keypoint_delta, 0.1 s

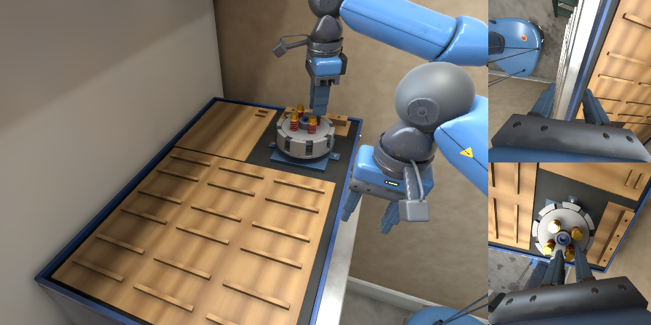R 145 357 617, 0 100 0, -5 0 100, 22. L 174 395 327, -10 99 9, -93 -13 34, 52. Base. Camera 476, -4 64 77, 100 6 0

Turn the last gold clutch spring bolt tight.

R501501499516499506482499496 L500500500 B500500500
